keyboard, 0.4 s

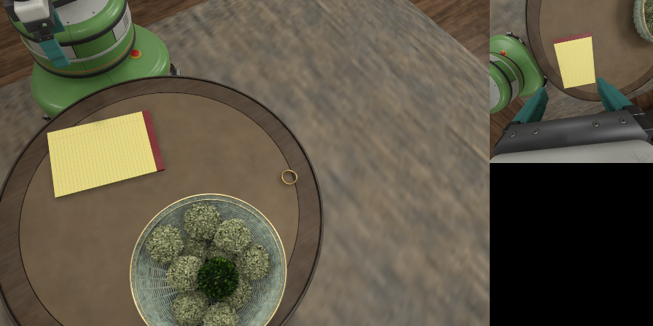R -343 603 563, 9 100 -4, 32 -7 -95, 94. Camera 980, 6 89 45, 100 -7 0

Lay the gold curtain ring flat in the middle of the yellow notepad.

> d17 f3 s4 e1 l1 x26
